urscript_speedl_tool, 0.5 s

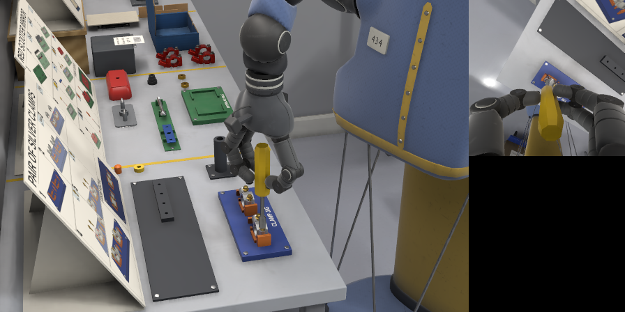R 37 675 1108, -1 100 2, -69 -2 73, 18, tips 0 -21 158, 15 19 160, -15 21 160. Base. Camera 813, -1 49 87, 100 2 0

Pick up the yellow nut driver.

speedl(in_tool([0.005, 0.002, 0.002, 0.01, -0.07, 1.86]), a=5)
rq_move(249)
set_thumb([0.000, 0.000, 0.000])
set_index([0.000, 0.000, 0.000])
set_middle([0.000, 0.000, 0.000])
set_base([0.000, 0.000, 0.000])
